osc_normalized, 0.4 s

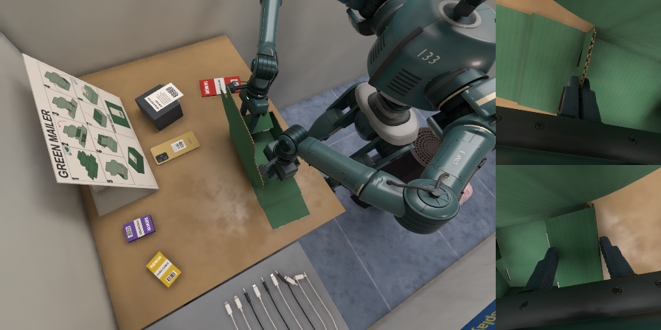R 509 -84 75, 25 18 -95, 10 -98 -16, 58. L 489 115 49, 12 2 -99, 14 -99 0, 3. Base. Camera 709 345 766, -20 -36 -91, -94 33 7

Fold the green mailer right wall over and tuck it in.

[0.003, -0.004, -0.052, -0.192, -0.064, -0.060, 0.10, 0.000, 0.000, 0.000, 0.000, 0.000, 0.000, 0.94, 0.000, 0.000, 0.000]
